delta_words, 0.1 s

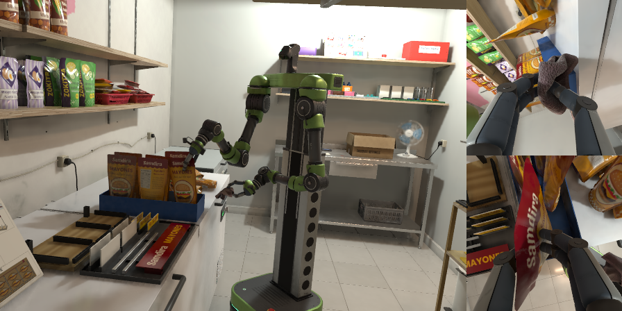R -211 380 1788, -43 89 13, 28 -1 96, 0, tips 0 -13 148, 12 1 145, -12 -1 143. L 9 537 2007, -98 7 -21, 15 90 -42, 0, tips 0 11 145, 12 -7 147, -12 -5 147. Base. Camera 1477, 1 17 99, 100 -6 0

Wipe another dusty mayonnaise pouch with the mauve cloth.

R right 1 up 6 tipaway 0t500526486i500488494m500489496 L right 1 away 1 close 1t500478489i500520490m500518491 B500500500
